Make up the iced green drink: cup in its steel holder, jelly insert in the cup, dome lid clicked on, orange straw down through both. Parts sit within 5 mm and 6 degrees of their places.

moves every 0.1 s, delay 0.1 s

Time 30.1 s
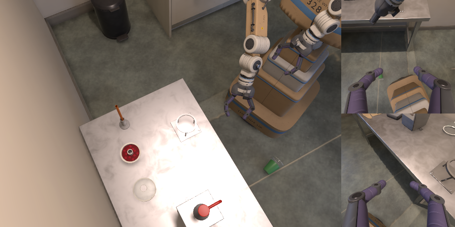C569 R574790361487576437402500519053t500465646i500535647e588717458 L621769410456587476452500588070t500544646i500458647e684682393

hold
hold
hold
hold
hold
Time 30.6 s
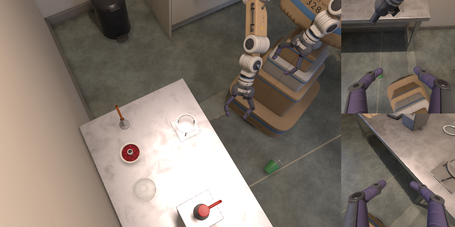C569 R574790361488576437402500519053t500465646i500535647e587716458 L621769410456587476452500588070t500544646i500458647e684681393

R500495512502502500500 L508498492501498499500t500506500i500494500
R498490524504504499500 L516497482501497498500t500518500i500482500
R497486535506506498500 L524495471502495496500t500520500i500478500
R496484542507508498500 L528495464503494495500t500515500
R495483546508509498500 L531495461503493495500t500508499
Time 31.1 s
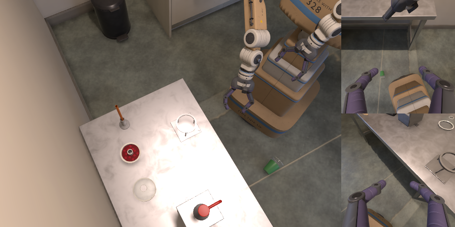C569 R573787370485579441403500525053t500465646i500535647e582710463 L627768402460588476448500586100t500559647i500442647e689681387

R494482549509509497500 L533495460503493494500t500504500
R494482549509509496500 L532495460504493494500
R494482548509509496500 L532495461504493494500t500499500i500499500e534502478
R494482549510509496500 L532495460504493495500t500499500e534502482
R494482549509509496500 L531494461503493495500
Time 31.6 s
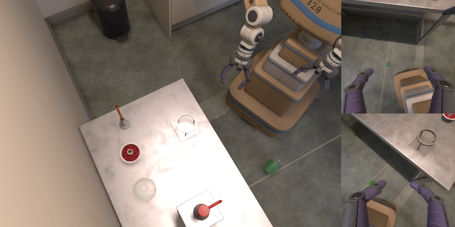C569 R569779395481587455408501540053t500465646i500535647e575696477 L644766381472593478438500578116t500567646i500435647e708681373

R493483548509509496500 L531495461504493495500
R493483548509509495500 L531495461504493495500
R493482549509509495500 L531495461504493495500
R494482549508509495500 L529495463503493495500
R494483547508509495500 L522496472502495497500
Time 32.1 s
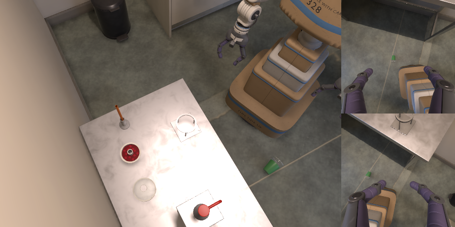C569 R565770421482594472416500554053t500465646i500535647e570688492 L661764359482597483429499570117t500567646i500434647e725684365

R494484544508509495500 L516497481502496498500
R495487536506507495500 L509497491
R497491525504505497500 L503498498
R498495514503503498500
hold
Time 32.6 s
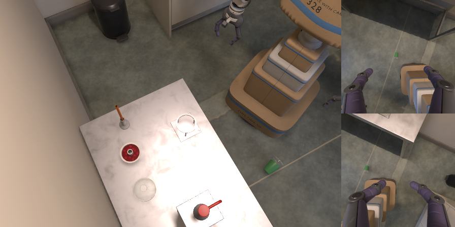C569 R563763441486598483424501565053t500465646i500535647e568684505 L668763350487598486425499566117t500567646i500434647e731685364

hold
hold
hold
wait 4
R501500501 L501500501
R501504501e499507498 L501504501e497507499
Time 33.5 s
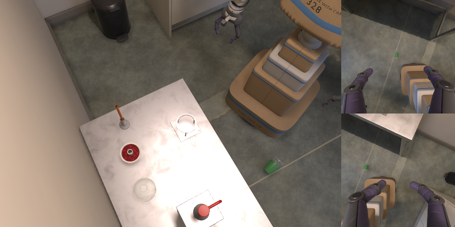C569 R562763442487598485425500566053t500465646i500535647e568684505 L668763350487598485425500566117t500567646i500434647e730685364

R501510501e497516498 L501510501e497517496
R501515501e495524497 L501515501e497525494
R500519501e493529497 L501520501e496529493
R500524501e493531496 L501523501e496530493
R501524501e494530496 L501524501e496530494
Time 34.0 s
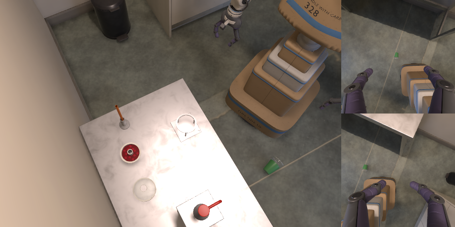C569 R562770442487598485425500566053t500465646i500535647e566693505 L668770350487598485425500566117t500567646i500434647e730694362

R501522501e495529496 L501522501e496529495
R501520501e495528497 L501521501e496528495
R501520501e496527496 L501520501500500499500e496526496
R501520501e496526496 L500520501e496525497
R501521501e496527496 L500521501e497525497
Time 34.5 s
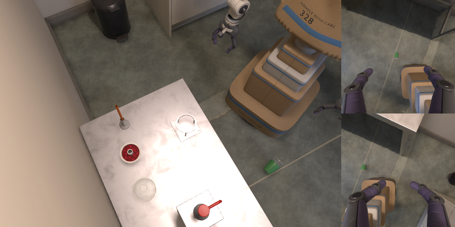C569 R562783442487598485425500566053t500465646i500535647e563708504 L668783350487598485425500566117t500567646i500434647e730709359

R501521501e496526496 L501520501e498523497
R501520501e497524497 L501519501e498522498
R500519501e498522497 L501519501e498521498
R500519501e498521497 L501520501e498521498
R501519501e498521497 L500519501e498521498
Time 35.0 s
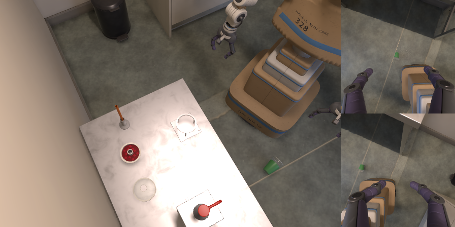C569 R562794442487598485425500566053t500465646i500535647e561722504 L668794350488598485425500566117t500567646i500434647e729722358

R501521501e498522497 L500520501e498522497
R501519501e498521497 L501519501e499521498
R501518500e498521497 L501519501e499521498
R501519501e498522497 L501520501e498522497
R501519501e498521497 L501519501e498521497
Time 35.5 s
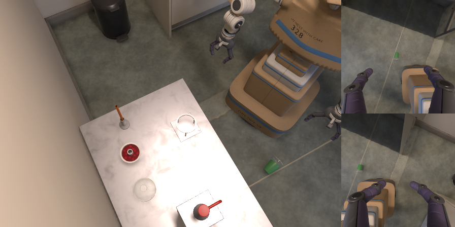C569 R562806442487598485425500566053t500465646i500535647e560733503 L668806350488598485425500566117t500567646i500434647e729733357

R501516501e498518498 L501515501e499519498
R501512501e499517498 L501511501e499517499
L500505501
hold
L500498501500500501500
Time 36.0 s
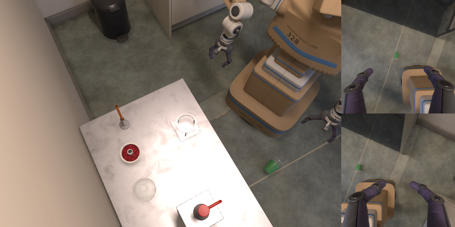C569 R562813442487598485425500566053t500465646i500535647e560741503 L668814350488598485425500566117t500567646i500434647e729741356

hold
hold
hold
R501501501 L501501501
R501505501e499507498 L501504501e497506499
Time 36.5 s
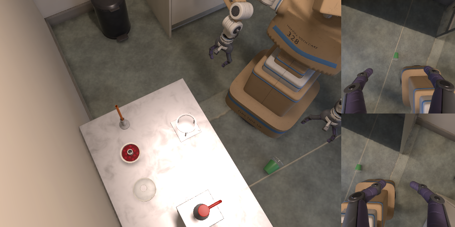C569 R562813442487598485425500566053t500465646i500535647e560741503 L668813350487598485425500566117t500567646i500434647e730741356

R500510501e499512498 L501510501e497511499
R500515501e498517498 L500515501e497517498
R501519501e497520497 L500519500500500500500e497520497
R501524500e496523496 L501524500e496523496
R500526500e496524496 L501526501e496524495
